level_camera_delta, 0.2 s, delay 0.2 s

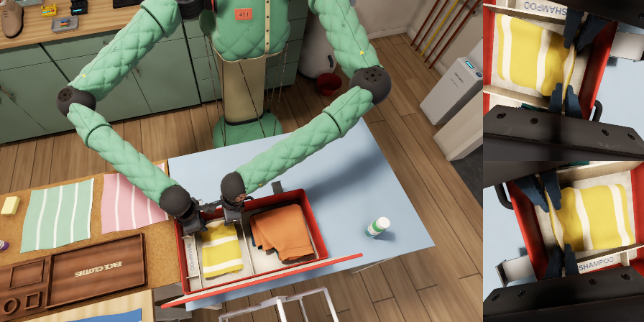R -161 954 268, 26 96 -11, 22 -17 -96, 7. L -79 954 288, -18 96 -21, -22 16 96, 7. Base. Camera 1836, -3 87 49, 100 3 0

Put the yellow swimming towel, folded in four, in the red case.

R498516507515500504497 L499516506514500503497 B500500500
